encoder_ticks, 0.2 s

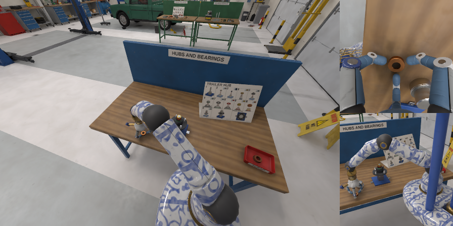R joints -48 57 -7 76 9 48 63, 469 388 8, -1 0 -100, 90 -43 -1, 47, tips 0 -31 132, 27 16 133, -28 16 133. Torso joints 577. Base. Camera 19 157 760, 67 4 -75, 6 -100 0
1507,2695,1968,2913,2145,2591,2767,47,0,-31,132,27,16,133,-28,16,133,577,0,0,2048

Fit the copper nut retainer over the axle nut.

1509,2703,1969,2913,2146,2582,2765,47,0,-31,132,28,16,133,-28,16,133,577,0,0,2048
